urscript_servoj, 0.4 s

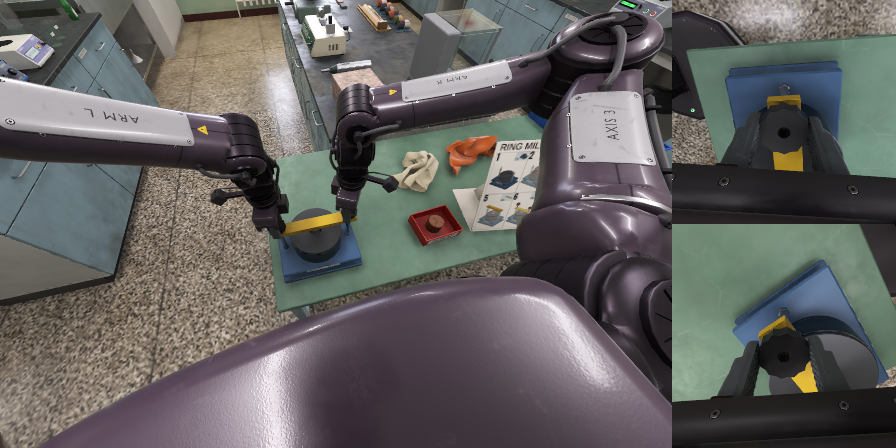R joints 106 44 -115 114 -73 5 104, 429 -180 189, 0 0 -100, -81 58 0, 44. L joints 119 5 -130 100 -49 22 -102, 450 15 190, 0 0 -100, 96 -26 0, 42. Torso joints 780. Base. Head -20 59. Camera 119 -26 695, 48 -18 -86, -35 -94 0
servoj([1.8519, 0.7605, -2.0053, 1.9867, -1.2735, 0.0873, 1.8171]) # right
rq_move(153) # right
servoj([2.0792, 0.0911, -2.2728, 1.7520, -0.8501, 0.3881, -1.7851]) # left
rq_move(158) # left
set_torso([0.780])
set_base([0.000, 0.000, 0.0000])
set_head([-0.3572, 1.0267])

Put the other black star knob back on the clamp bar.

servoj([1.8337, 0.7631, -1.9859, 1.9803, -1.2858, 0.0813, 2.5822]) # right
rq_move(121) # right
servoj([2.1300, 0.0480, -2.3403, 1.7611, -0.7574, 0.4235, -2.5107]) # left
rq_move(121) # left
set_base([0.000, 0.000, 0.0001])
